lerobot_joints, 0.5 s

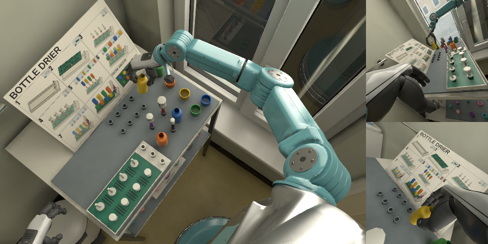R joints 45 47 -32 72 71 -54 -10, 593 -362 103, 1 19 -98, 97 26 6, 30, tips 15 24 124, 21 69 125, 4 69 125. L joints 74 45 -89 83 119 -36 -46, 526 136 110, -5 -27 -96, -48 85 -21, 51, tips 15 -14 125, 21 -80 126, 4 -80 125. Torso joints 317. Base. Camera 216 -3 1035, 18 -31 -93, -85 -53 1
{"right_j1.pos": 44.6, "right_j2.pos": 46.9, "right_j3.pos": -32.1, "right_j4.pos": 72.2, "right_j5.pos": 71.1, "right_j6.pos": -53.7, "right_j7.pos": -9.8, "right_grip.pos": 32, "right_thumb_x.pos": 15.2, "right_thumb_y.pos": 24.0, "right_thumb_z.pos": 124.1, "right_index_x.pos": 21.2, "right_index_y.pos": 69.3, "right_index_z.pos": 125.0, "right_middle_x.pos": 4.4, "right_middle_y.pos": 69.4, "right_middle_z.pos": 125.4, "left_j1.pos": 74.2, "left_j2.pos": 44.9, "left_j3.pos": -88.9, "left_j4.pos": 82.7, "left_j5.pos": 119.1, "left_j6.pos": -35.8, "left_j7.pos": -45.9, "left_grip.pos": 54, "left_thumb_x.pos": 15.0, "left_thumb_y.pos": -13.6, "left_thumb_z.pos": 124.6, "left_index_x.pos": 20.8, "left_index_y.pos": -80.2, "left_index_z.pos": 125.6, "left_middle_x.pos": 3.6, "left_middle_y.pos": -79.8, "left_middle_z.pos": 125.2, "t1.pos": 317.2, "forward.pos": 0.0, "left.pos": 0.0, "turn_left.pos": 0.0}

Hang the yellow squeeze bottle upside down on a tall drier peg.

{"right_j1.pos": 38.4, "right_j2.pos": 46.1, "right_j3.pos": -26.3, "right_j4.pos": 78.6, "right_j5.pos": 86.8, "right_j6.pos": -50.8, "right_j7.pos": -6.0, "right_grip.pos": 16, "right_thumb_x.pos": 15.3, "right_thumb_y.pos": 29.0, "right_thumb_z.pos": 123.3, "right_index_x.pos": 21.2, "right_index_y.pos": 66.2, "right_index_z.pos": 124.0, "right_middle_x.pos": 4.4, "right_middle_y.pos": 67.8, "right_middle_z.pos": 124.8, "left_j1.pos": 61.3, "left_j2.pos": 41.1, "left_j3.pos": -71.5, "left_j4.pos": 76.1, "left_j5.pos": 138.6, "left_j6.pos": -40.7, "left_j7.pos": -59.7, "left_grip.pos": 54, "left_thumb_x.pos": 15.2, "left_thumb_y.pos": -13.7, "left_thumb_z.pos": 124.6, "left_index_x.pos": 20.8, "left_index_y.pos": -80.3, "left_index_z.pos": 125.6, "left_middle_x.pos": 3.7, "left_middle_y.pos": -79.8, "left_middle_z.pos": 125.2, "t1.pos": 316.3, "forward.pos": 0.0, "left.pos": 0.0, "turn_left.pos": 0.0}
